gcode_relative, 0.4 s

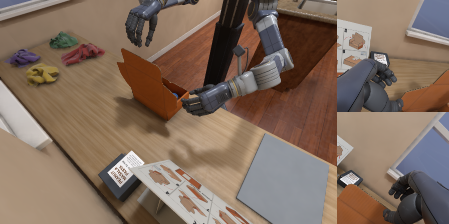R 677 10 366, 42 5 -91, 90 11 42, 31, tips 15 24 125, 21 70 126, 4 70 125, -13 71 121, -28 73 109. L 692 235 246, 7 -83 -56, -100 -8 0, 37, tips 15 -21 125, 21 -72 125, 4 -72 125, -12 -73 122, -27 -75 109. Base. Camera 1012 433 638, -45 -42 -79, -66 75 -2

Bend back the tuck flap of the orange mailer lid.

T1 G91 G1 X13.4 Y2.0 Z-54.6
T2 G91 G1 X0.4 Y0.1 Z-0.3 A0.0 B0.0 C0.0 S36.4
